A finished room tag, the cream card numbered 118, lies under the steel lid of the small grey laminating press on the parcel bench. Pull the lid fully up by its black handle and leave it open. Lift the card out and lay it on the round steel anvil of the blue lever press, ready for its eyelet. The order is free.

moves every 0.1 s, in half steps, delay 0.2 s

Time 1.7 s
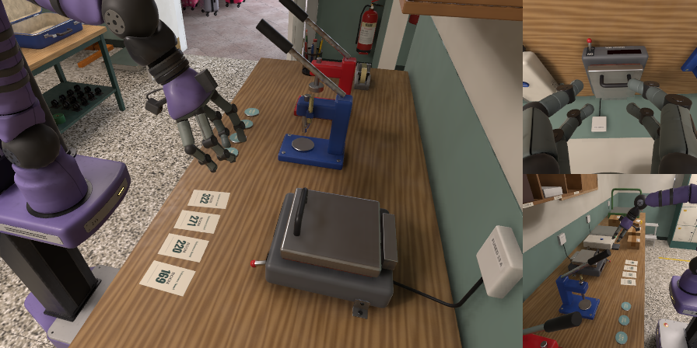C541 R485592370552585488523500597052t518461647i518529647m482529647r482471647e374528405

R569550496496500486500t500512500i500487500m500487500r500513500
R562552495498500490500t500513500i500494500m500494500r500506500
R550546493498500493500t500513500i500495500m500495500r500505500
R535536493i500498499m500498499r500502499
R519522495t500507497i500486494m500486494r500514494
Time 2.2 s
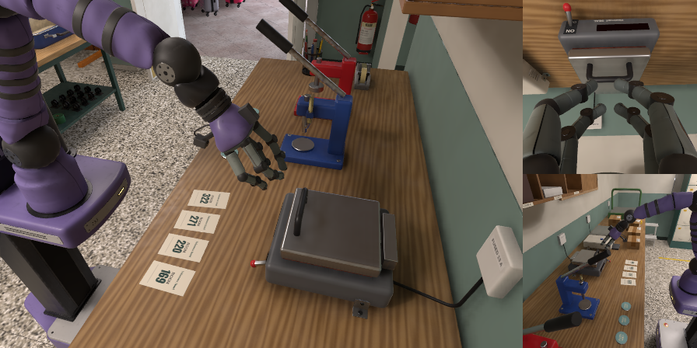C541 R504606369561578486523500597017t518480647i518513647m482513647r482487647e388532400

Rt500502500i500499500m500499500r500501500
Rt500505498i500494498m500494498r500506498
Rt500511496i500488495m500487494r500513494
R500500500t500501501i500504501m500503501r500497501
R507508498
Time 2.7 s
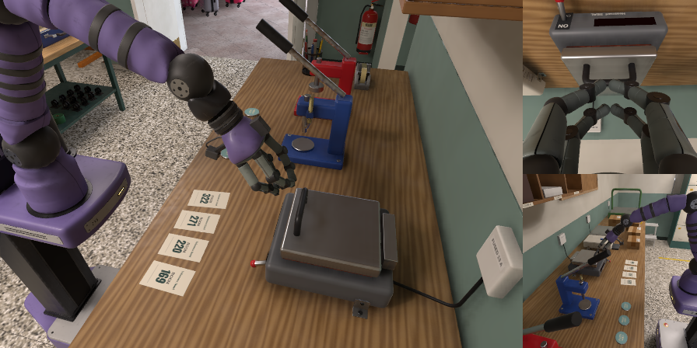C541 R508610368562577485523500597000t518490645i518506645m482507645r482493645e393534399

R517520496
R525528492
R528530492
R525530492
R524530494
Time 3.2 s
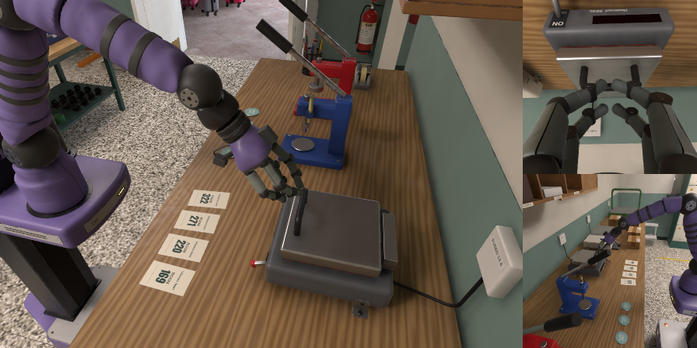C541 R512615367562577485523500597005t518489647i518510646m482510646r482490646e397536397

R521526494
R519522495
R517506496
R514482496
R517458496
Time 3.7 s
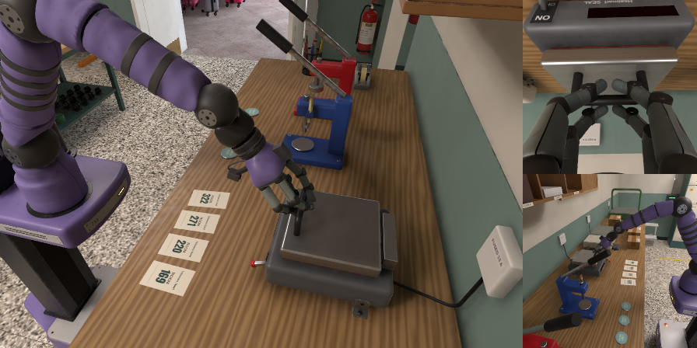C541 R518622366562577485523500597005t518489647i518510646m482510646r482490646e405541395

R524434494
R533426491
R542428491i500499500
R549432489
R554438488
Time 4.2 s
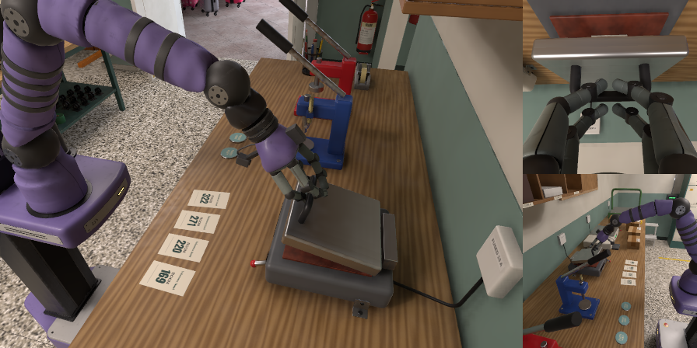C541 R524610364562577485523500597005t519490647i518511646m482510646r482490646e407542394

R560446485t499499500i500500501
R565452484
R568460484
R568468481
R560476482498500493500
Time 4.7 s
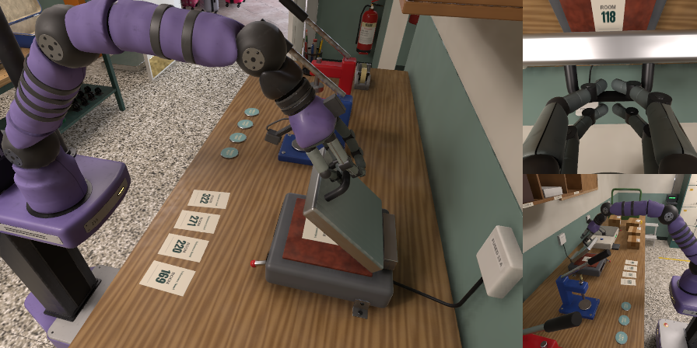C541 R538595361562577485523500597005t519489646i518510647m482510646r482490646e418550392

R551484486498500487500
R543486489497500482500i500501500
R539492491496500483500
R519486495498500487500
R497478500498500490500
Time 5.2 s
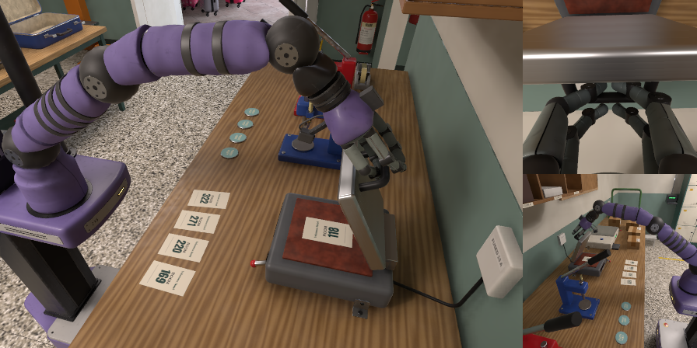C541 R552590357568572484523500597005t518489646i518510647m482510646r482490646e431566389

R483468504498502490500
R479462506498502487500i500501500
R489464504497500485500
R500474500496500483500
R514496496498500487500t500501500
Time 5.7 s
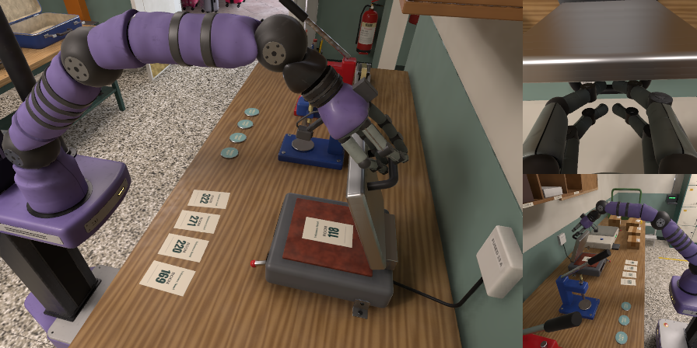C541 R550585358574565482523500597006t518489647i518511647m482510646r482490646e426558390

R526508493498500490500i500499500
R532510490
R533514491
R531516492
R526514493
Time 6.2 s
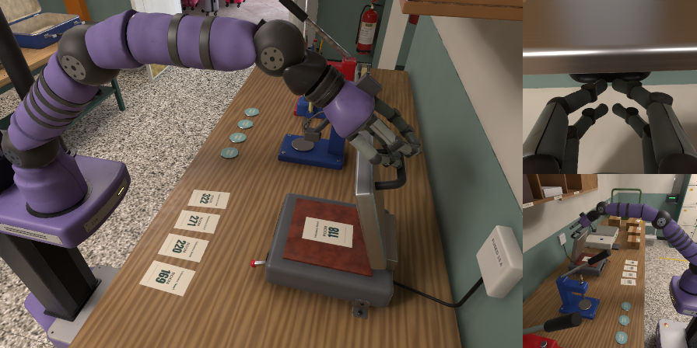C541 R555583357580557481523500597004t518490646i518510646m482510646r482490646e425558390

R521514494t501498501i500501501
R514514496i500502501
R510512498
R510512498t501497501
Ri500503501
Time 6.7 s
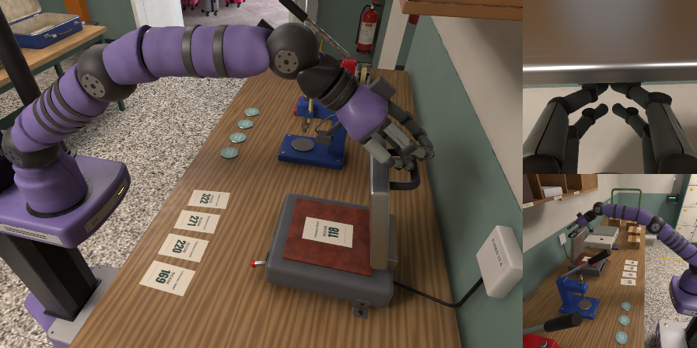C541 R559583356580557481523500597002t518491646i518509646m482510646r482490646e431565389

R510512498
R510512498
R513514498t500496502i500504502
R513514498
hold
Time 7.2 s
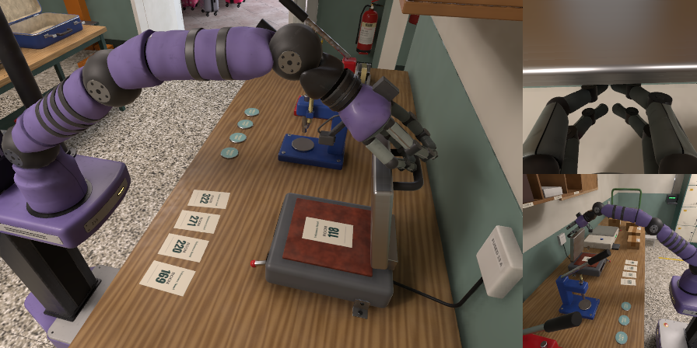C541 R560583355580557481523500597003t519491646i518509646m482510646r482490646e433567389

Ri500505502
Rt500495502
Rt500494502i500506502m500501500r500499500
R497502500500500503500t499487502i500513502m500507500r500493500
R481488505502498504500t499480502i500520502m500512500r500488500
R454470511502498507500t500475500i500526500m500517500r500484500
R431456517502500510500t500484499i500518499m500518500r500482500
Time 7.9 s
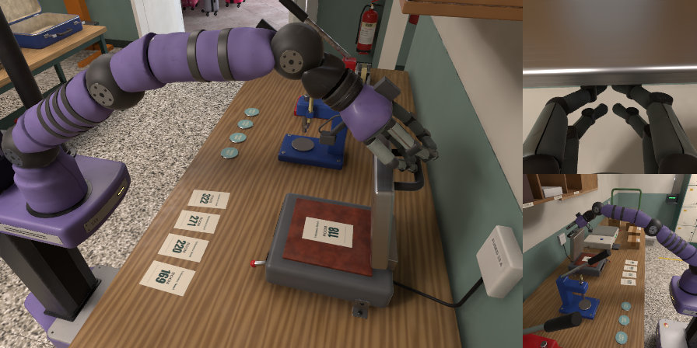C541 R560583355579558481524500597010t519487647i518513647m482512646r482488646e433568389

R418468520504500514500t500494499i500508499
R411490522504500517500i500500499
R414516522505500519500t500502500i500498500
R426542519505500522500
R448570512505500522500
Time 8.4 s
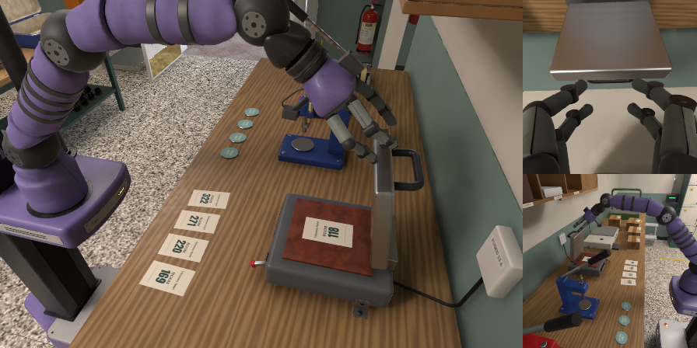C541 R542577360573566483523500597054t518465647i518535647m482532647r482468646e417550392

R466586506505500519500
R482594503504500517500
R494598500504500517500
R498596499506500515500
R499592502502500513500
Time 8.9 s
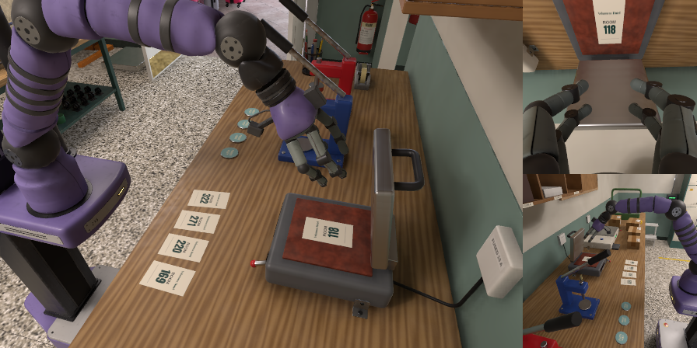C541 R528596363560579486523500597052t518466647i518534647m482533646r482467646e411545393

R497584500502500510500e524518502
R499578502502500507500e523518501
R500564500
R498554499
R498534499
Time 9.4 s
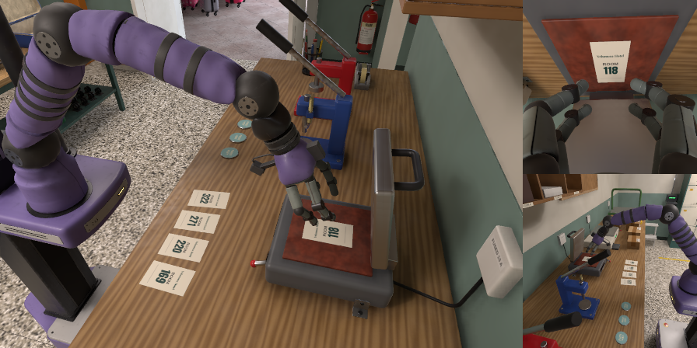C541 R528621363551585488523500597052t518466647i518534647m482533646r482467646e418550392

hold
hold
hold
R499498502
R501500498
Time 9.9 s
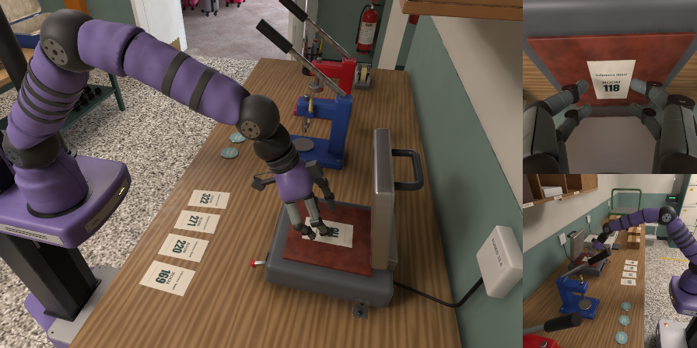C541 R528629363551585488523500597052t518466647i518534647m482533646r482467646e419552391

R500502497
R501514498500500503500
R503526500
R503524500
R499516502
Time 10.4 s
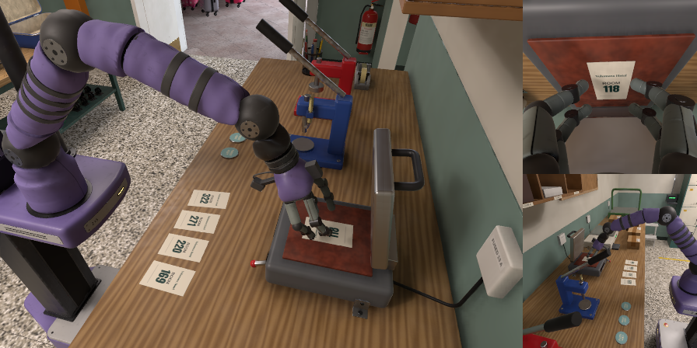C541 R528630363550586488523500597052t518466647i518534647m482533646r482467646e420552391

hold
hold
R499512502t500504500i500497500m500497500r500503500
Rt500509500i500491500m500491500r500509500
Rt500504500i500498500m500498500r500502500
Rt501505499i500492499m500493499r500507499
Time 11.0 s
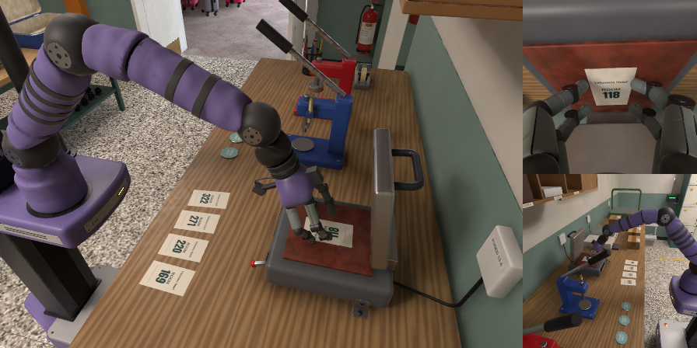C541 R528633363550586488523500597052t518466647i518534646m482533646r482467646e421553391

Rt501508498i500486498m500490498r500510498
hold
R500508500i500489498
R498500499
R498492499
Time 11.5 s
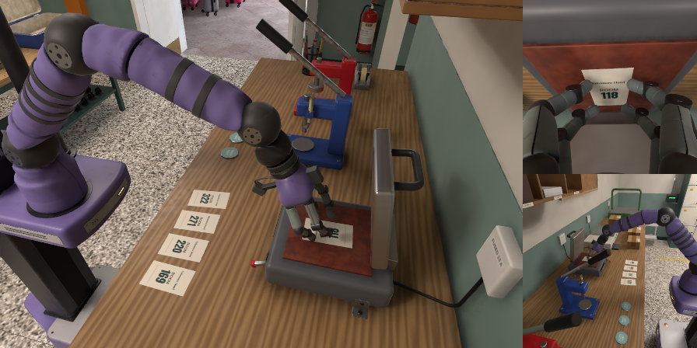C541 R528633363550586488523500597042t518471646i518529646m482521645r482479645e421553391

R499482502
R499474504t500505499i500492499m500503501r500497501
R500474506t500504499i500495499m500505501r500495501
R502476510
R501482508
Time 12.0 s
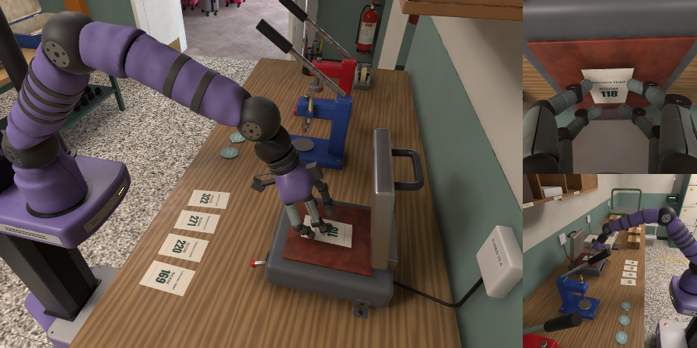C541 R528630363549586488523500597042t519471647i518529646m482519645r482481645e420552391

hold
hold
hold
hold
hold
